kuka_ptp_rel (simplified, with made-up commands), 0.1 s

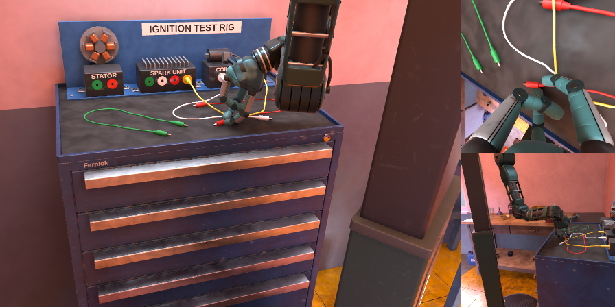R joints 61 12 88 67 -107 93, 376 -214 978, 31 28 -91, -66 -62 -42, 25, tips 0 29 107, 14 8 152, -15 9 151. Torso joints 839. Base. Camera -199 643 1418, 48 -74 -47, -83 -56 5

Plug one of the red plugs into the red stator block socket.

GRIP(12.6)
SET_index({index_x -8.7, index_y -5.2, index_z -5.1})
SET_middle({middle_x 9.3, middle_y -5.4, middle_z -5.2})
